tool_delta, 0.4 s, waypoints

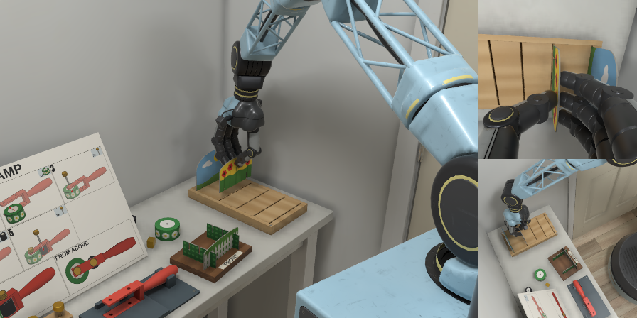R 15 688 1444, -10 99 8, -76 -12 63, 0, tips 0 -11 175, 30 9 177, 0 9 177, -30 9 177. Camera 812, 1 43 90, 100 -3 0

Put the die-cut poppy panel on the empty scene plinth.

R507497489500500500500t500519490i500491496m500491496r500491496
